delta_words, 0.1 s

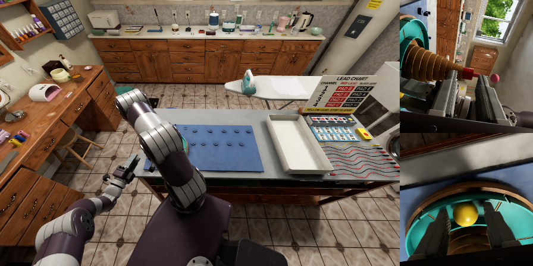R -220 791 399, 1 98 18, -100 1 4, 48. L -335 662 351, 29 0 96, 0 -100 0, 28. Base. Head -69 52. Camera 856, 0 79 61, 100 0 0

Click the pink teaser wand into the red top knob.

R down 9 away 1 tipaway 0 close 3 L right 0 tipaway 0 B500500500 E501500
